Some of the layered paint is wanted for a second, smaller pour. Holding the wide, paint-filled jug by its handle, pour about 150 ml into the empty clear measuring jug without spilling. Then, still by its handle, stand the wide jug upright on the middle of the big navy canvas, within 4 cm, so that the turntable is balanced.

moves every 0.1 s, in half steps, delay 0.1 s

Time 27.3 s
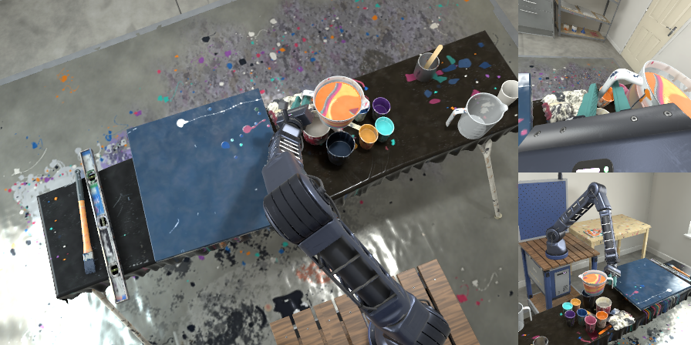C569 R508853452529534589582444495026e498735322

R642496539499512490500e533502540
R642496539499512490500e535504542
R642494539498512489500e535506542
R642494539498512489500e537506543
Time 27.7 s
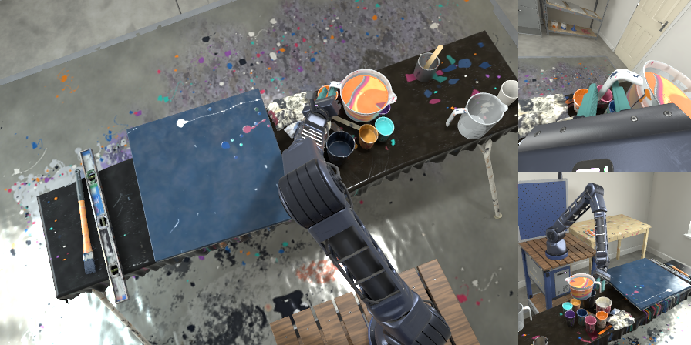C569 R531853458534534588582444490026e505735330

R642494539498512489500e537508543
R640494538499512490500e538510544
R637494535499512490500e540510542
R631494529500510493500e543508540
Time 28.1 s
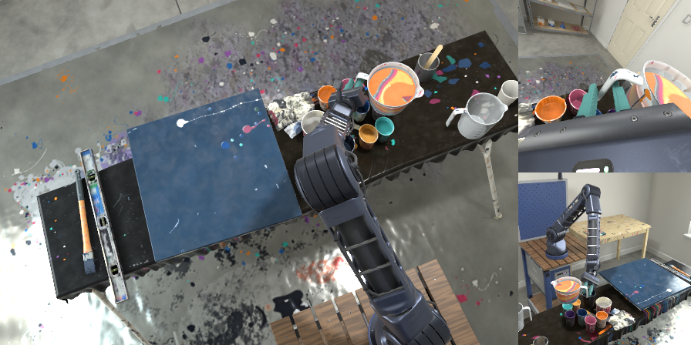C569 R550853464539534586581444485026e512735336

R627492524500510493500e546506536
R623492520500508496500e548502533
R618490516500508496500e548500529
R611490512502506497500e550498525
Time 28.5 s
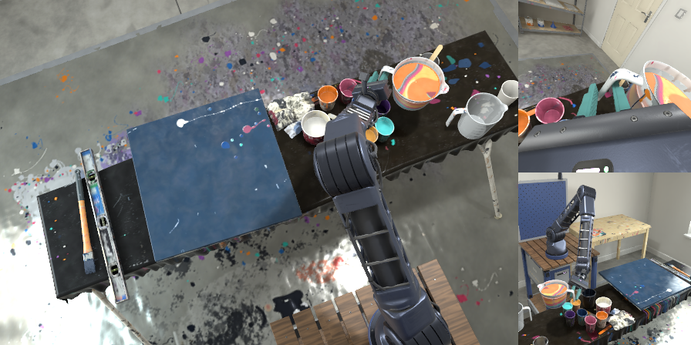C569 R570853469542533584582446481026e522736343

R607490507502506497500e553496522
R604490505501504498500e555496518
R604490505501504498500e556496517
R602490504501504498500e556496517
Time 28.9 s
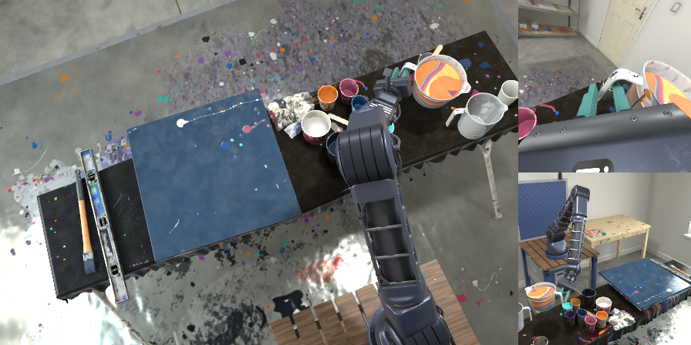C569 R590852471543533584584450477026e536735348

R598490503503506499500e552498515
R590490503e547498511
R582490502501504498500e544498509
R567490503e546496506
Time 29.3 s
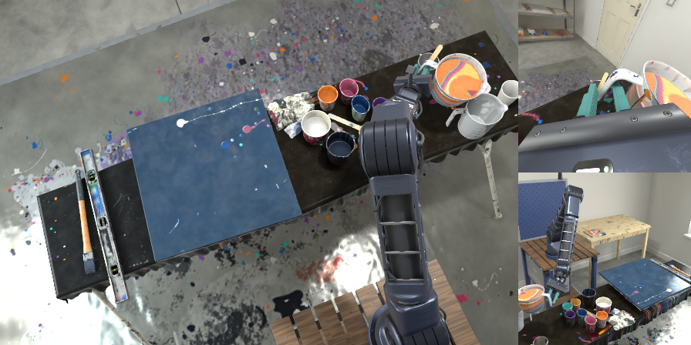C569 R604851472543533584585455474026e547734351

R555492500500502496500e548492503
R540492500e536494499
R527494498497502493500e517496499
R516494498494502491500e501498498
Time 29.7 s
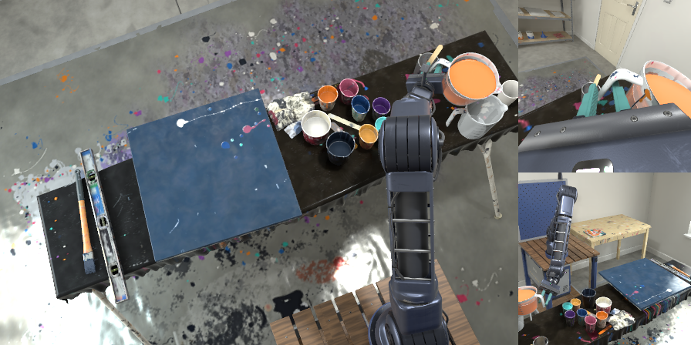C569 R612851472543532584586457472026e554733352

Re489500498
R501494498494500491500e487500499
Re486502500
Re486502500
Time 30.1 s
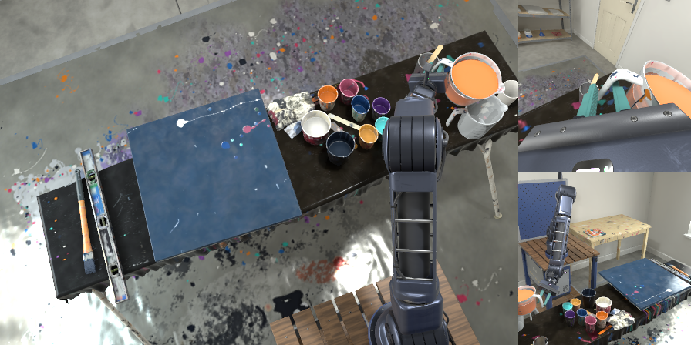C569 R613851472544534583586457472026e556733352

Re483502501
Re483502501
R501494498495500490500e484502502
Re486502500
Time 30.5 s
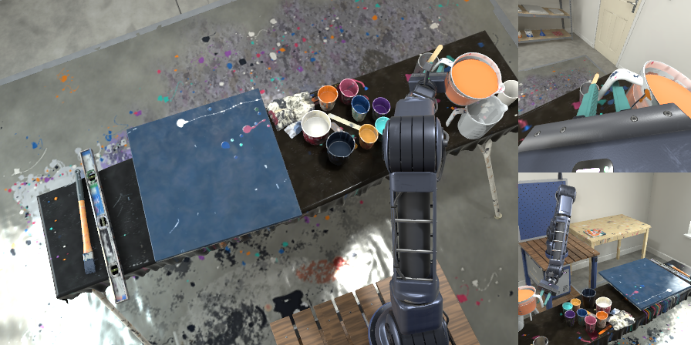C569 R613851472544534583586457473026e556733352

Re486502500
Re484504502
Re484504502
R499494497497500493500e486502500
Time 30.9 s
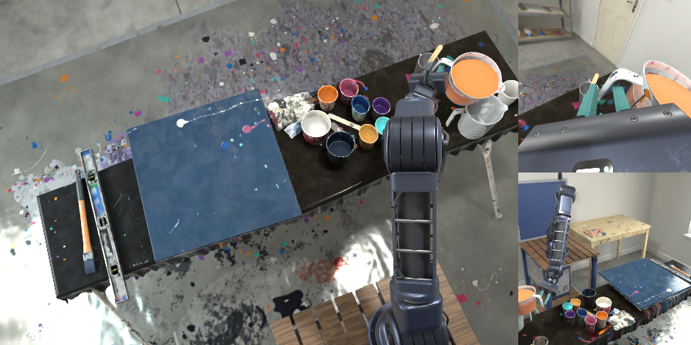C569 R613851473544534583586456473026e556733351

Re488502500
R498492496499500494500e492500497
R498488496499500497500e495498497
R499486494503500499500e504494493
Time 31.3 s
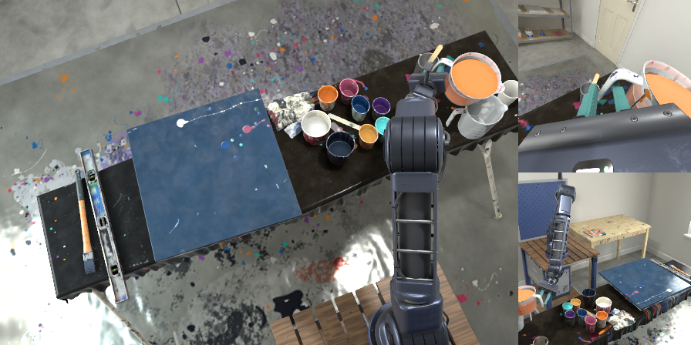C569 R612850472543534583587458472026e557732351

R499482494505500503500e516488489
R502478494505500503500e526486486
R499474494506500506500e532484483
R503470495506500506500e534482481
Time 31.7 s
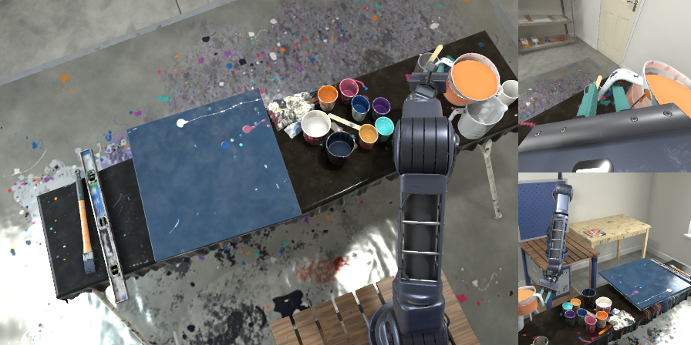C569 R612848472541533585589466470026e563730349

R502470497506500506500e534484481
R504470498506500506500e534484481
R505470496507500504500e534486481
R505472496507500504500e534486481
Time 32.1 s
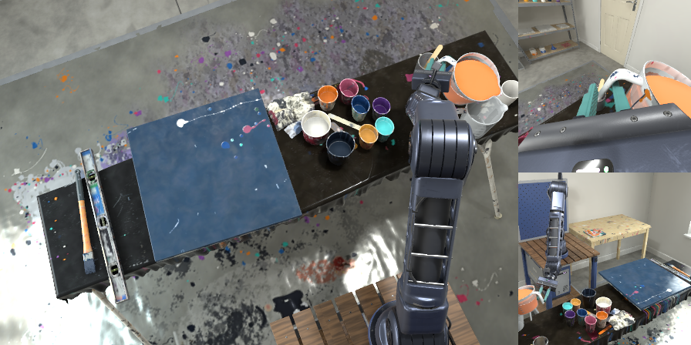C569 R612845472538533586592475469026e568728346

R503476495505500503500e532488483
R503478495503500502500e529490485
R503482495501500498500e524492489
Re514496493
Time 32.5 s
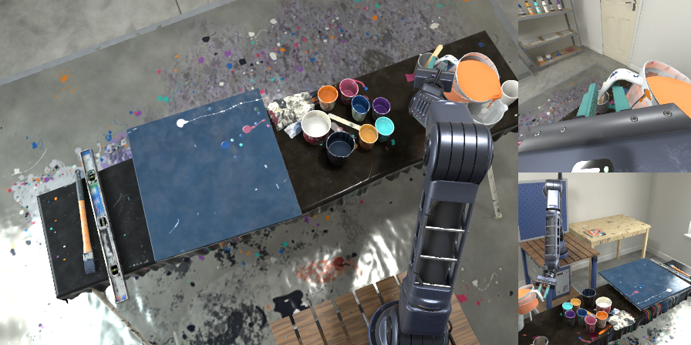C569 R613842471536531588593483468026e575726343

Re505498496
Re497500501
R501494498e493500500
Re490500501
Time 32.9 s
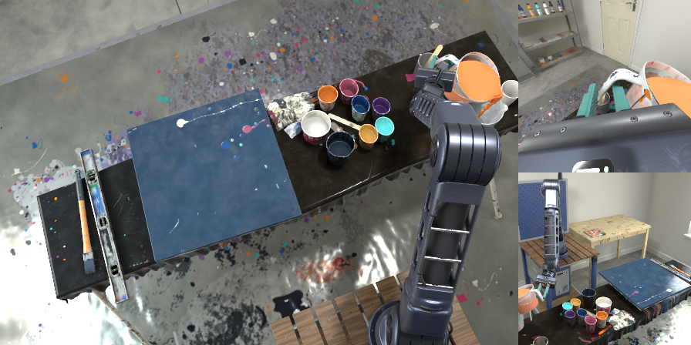C569 R613841471536531588593484468026e579725342

Re490500501
Re490500501
Re490500501
R502494497e490500501
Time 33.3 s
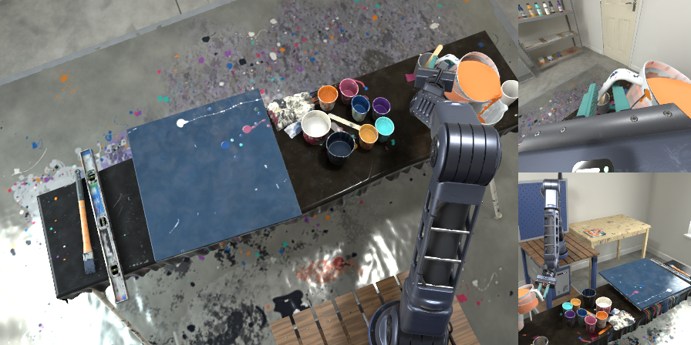C569 R613841471536531588593483468026e579725342

Re490500501
Re490500501
Re490500501
Re492500502
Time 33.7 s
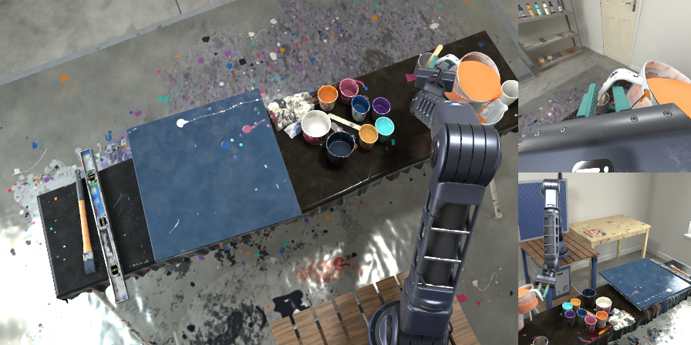C569 R613841471536531588593483468026e579725342

Re492500502
Re492500502
Re490500501
Re490500501
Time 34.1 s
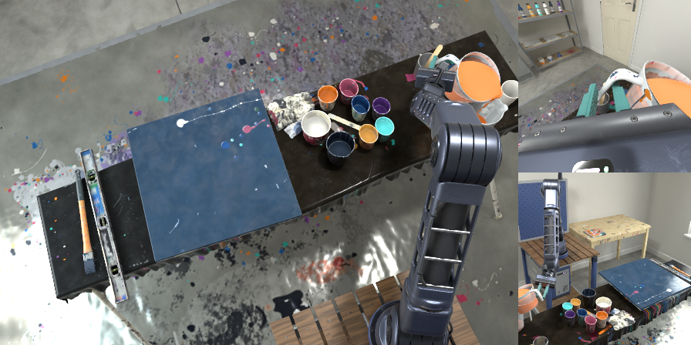C569 R613841471536531588593483468026e579725342

Re490500501
Re490500501
Re490500501
Re490500501
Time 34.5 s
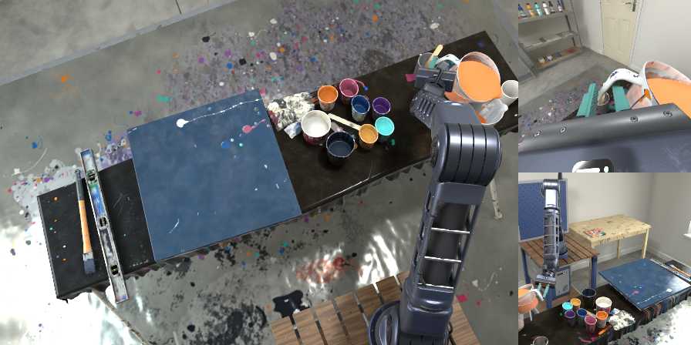C569 R613841471536531588593483468026e579725342

Re490500501
Re492500502
R501496498e492500502
R501498498495500490500e495502504
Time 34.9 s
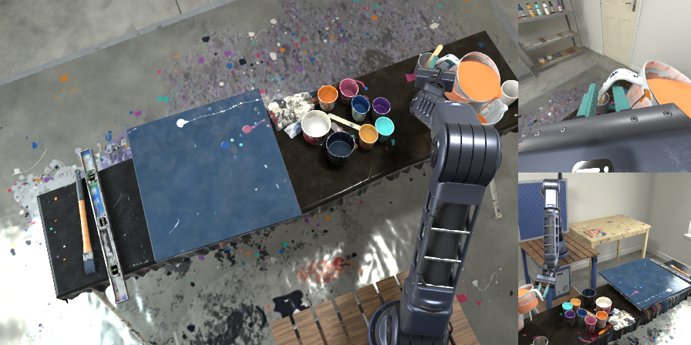C569 R613841471536531588593483468026e579725342

R498504499493500486500e498504506
R497512501490500479500e495508511
R494520501486500474500e485512519
R493524503484500473500e473516523
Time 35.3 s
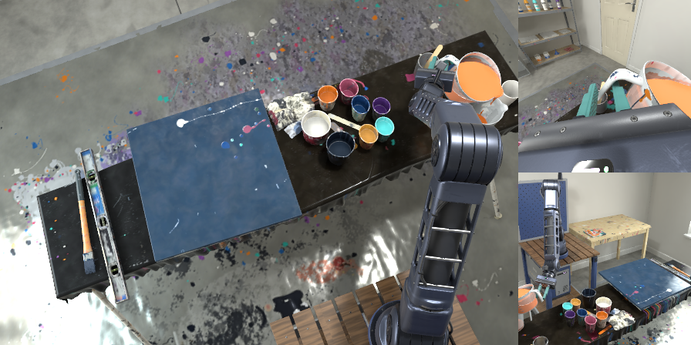C569 R613843471538532587592476468026e579726343

R494524501484498473500e466514523
R496520500486498477500e468512520
R498518499488500478500e470512517
R499522497486500477500e468514520
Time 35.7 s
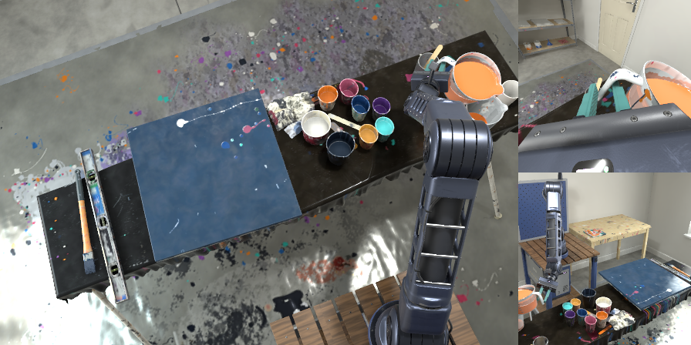C569 R612847472541533585589466471026e576728346

R501528498484500473500e463518524
R502530497485500471500e462520526
R505528496484500473500e465520525
R503526495486500474500e467518522
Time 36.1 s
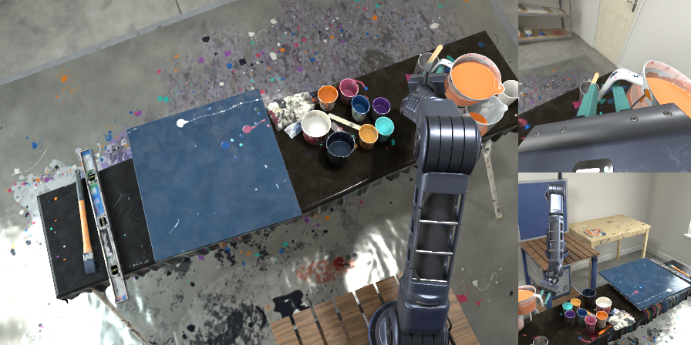C569 R613852472545534583585454473026e571731350

R505522496488500478500e471516519
R502518497490500479500e472516518
R505516496490500482500e475514517
R505514496490500482500e477512514
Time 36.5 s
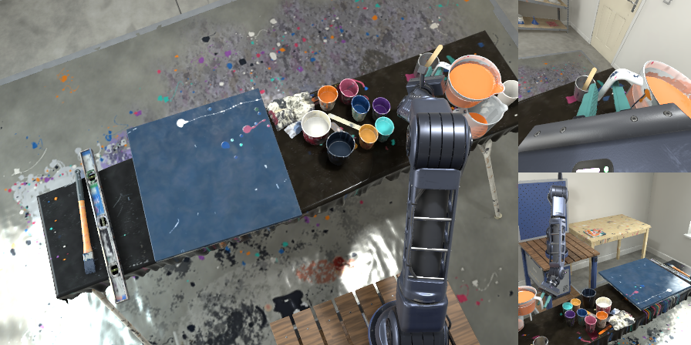C569 R613856471548535581581446476026e568734353

R505510496492500483500e478510512
R502506497493500486500e479508510
R502504497493500486500e480508509
R502504497e481506507
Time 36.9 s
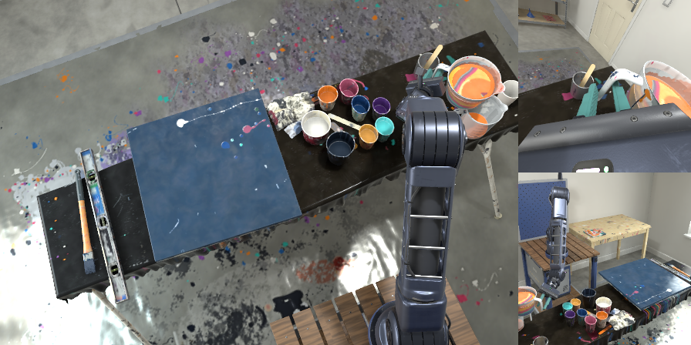C569 R614858471549535580579443477026e567735355

R505502496494500487500e482506505
Re482506505
R502500497494500487500e483504504
R502500497e483504504
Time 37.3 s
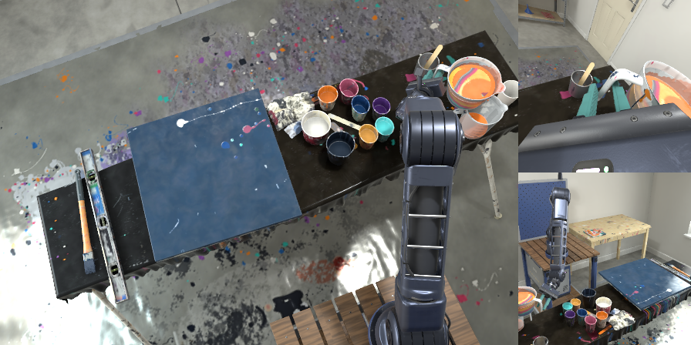C569 R614859471550535579577440478026e566736355

Re486504503
Re486502503
R501496498495500490500e486502503
R501498498e484502502
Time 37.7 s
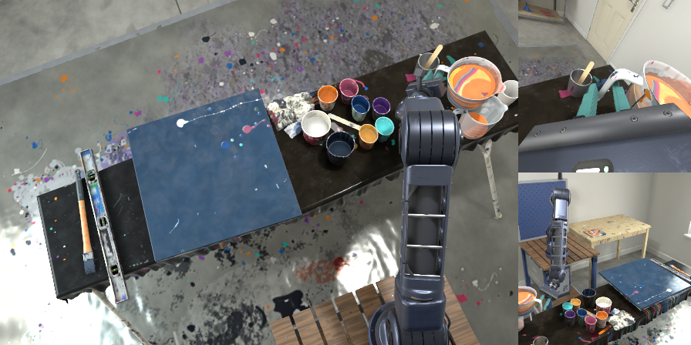C569 R614860470550535579576439478026e566736356

Re484502502
Re486502503
R502496497497500491500e487502501
Re487502501
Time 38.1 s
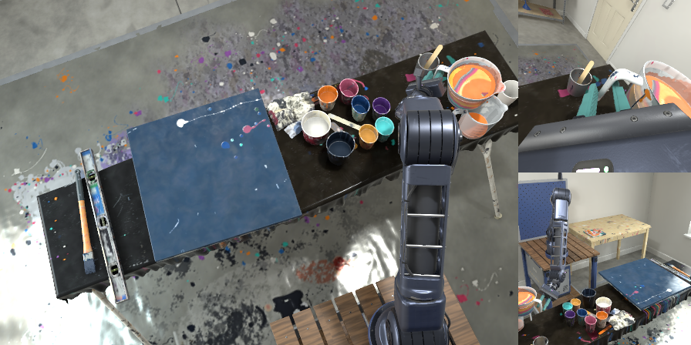C569 R615860471551535579576438479026e565736356

Re487502501
R499496497497500491500e487502501
Re487502501
Re487502501
